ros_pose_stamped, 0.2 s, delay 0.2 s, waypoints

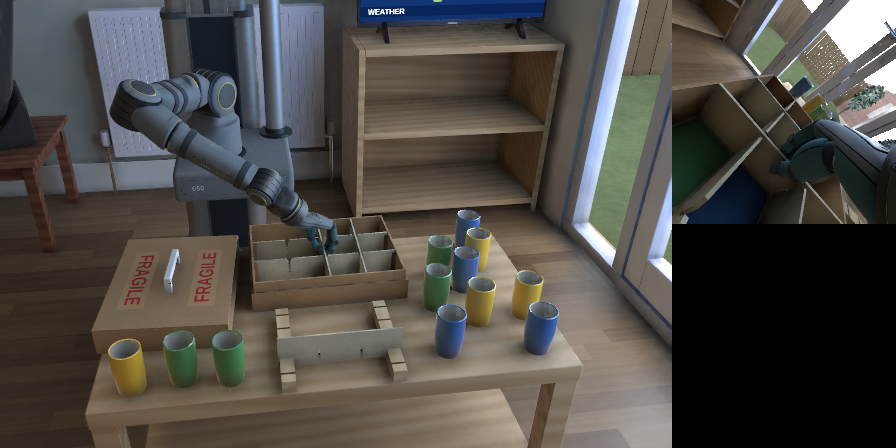R 374 235 509, 1 9 -100, -7 99 9, 0, tips 13 35 104, 19 45 105, 5 45 106. Base. Camera 1556 100 1256, -86 12 -49, 14 99 0
pose: {position: {x: 0.3744, y: 0.2348, z: 0.5087}, orientation: {x: -0.034, y: 0.998, z: 0.044, w: 0.005}}
gripper: {position: 0.0000}
thumb: {thumb_x: 0.0133, thumb_y: 0.0350, thumb_z: 0.1045}
index: {index_x: 0.0187, index_y: 0.0449, index_z: 0.1050}
middle: {middle_x: 0.0050, middle_y: 0.0446, middle_z: 0.1056}
base: {forward: 0.0000, left: 0.0000, turn_left: 0.000}

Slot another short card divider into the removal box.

pose: {position: {x: 0.3742, y: 0.2348, z: 0.5041}, orientation: {x: -0.034, y: 0.998, z: 0.044, w: 0.005}}
gripper: {position: 0.0009}
thumb: {thumb_x: 0.0133, thumb_y: 0.0342, thumb_z: 0.1044}
index: {index_x: 0.0180, index_y: 0.0439, index_z: 0.1050}
middle: {middle_x: 0.0052, middle_y: 0.0436, middle_z: 0.1053}
base: {forward: 0.0001, left: 0.0001, turn_left: 0.000}
